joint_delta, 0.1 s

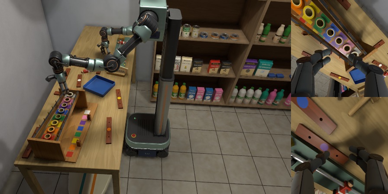R joints 9 17 73 17 -83 42, 456 -364 59, -1 0 -100, 69 -73 -1, 48, tips 0 -33 145, 12 32 146, -12 32 146. L joints 42 26 62 19 -106 113, 589 453 291, 0 1 -100, 58 -82 -1, 45, tips 0 31 145, 12 -30 146, -12 -31 147. Torso joints 931. Base. Camera 98 1538 1260, -2 -74 -67, -100 -2 5

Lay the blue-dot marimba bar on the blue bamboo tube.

R471477550475484704499t500501500i500500500m500500500 L500500500500500500501t500500500i500500500m500500500 B500500500
